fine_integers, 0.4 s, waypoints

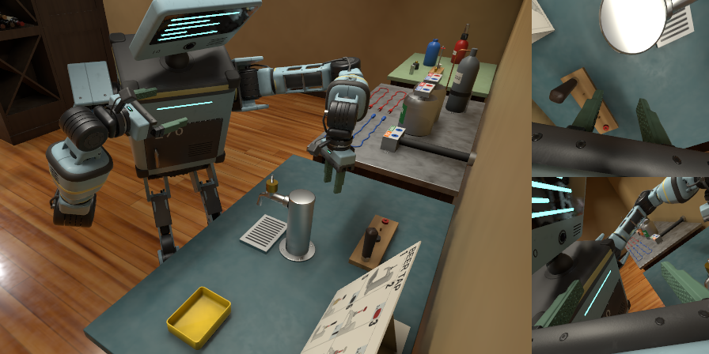R 354 -83 1202, -46 88 -7, 82 40 -40, 110. L 522 322 978, 0 0 -100, -100 8 0, 48. Base. Camera 1204 -208 1533, -76 36 -54, 41 91 2
35444,-8324,120224,-11357,-12176,-5133,11000,52153,32245,97755,-21252,23110,72,4805,0,0,0

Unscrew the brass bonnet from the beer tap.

35462,-8333,120133,-11363,-12170,-5129,11000,49624,27504,99734,-10341,29694,59,4805,12,-20,1
